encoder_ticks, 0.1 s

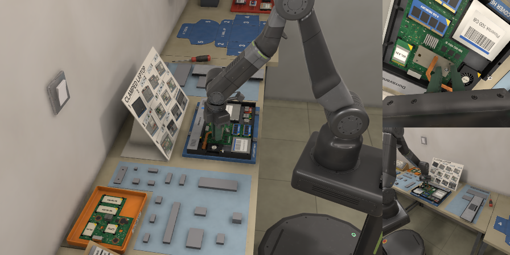R joints -24 36 103 0 41 -29, 461 110 844, 0 0 -100, -80 60 0, 17. Torso joints 416. Base. Camera -28 1139 1744, 40 -69 -60, -87 -48 -2
1771,2459,3221,2047,2514,1717,17,416,0,0,2048

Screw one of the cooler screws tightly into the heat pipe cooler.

1771,2458,3222,2047,2514,1722,0,416,0,0,2048
